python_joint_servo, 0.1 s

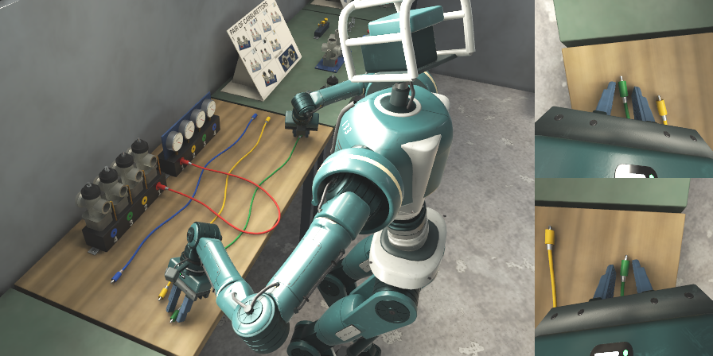R joints 35 67 -57 118 -142 96 -62, 388 -404 16, 17 -47 -87, -95 -32 -1, 30. L joints 33 69 -54 116 -142 94 -66, 392 419 15, 17 47 -87, 93 -35 -1, 30. Torso joints 395. Base. Camera -90 992 1023, 31 -71 -64, -92 -40 1
right.servo_j([0.603, 1.173, -0.987, 2.056, -2.485, 1.674, -1.079])
right.gripper.move(0.030)
left.servo_j([0.575, 1.198, -0.949, 2.030, -2.479, 1.634, -1.158])
left.gripper.move(0.030)
torso.move(0.395)
base.move(0.000, 0.000, 0.000)

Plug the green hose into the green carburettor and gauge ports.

right.servo_j([0.603, 1.168, -0.991, 2.050, -2.486, 1.676, -1.081])
right.gripper.move(0.002)
left.servo_j([0.576, 1.194, -0.949, 2.022, -2.472, 1.634, -1.165])
left.gripper.move(0.002)
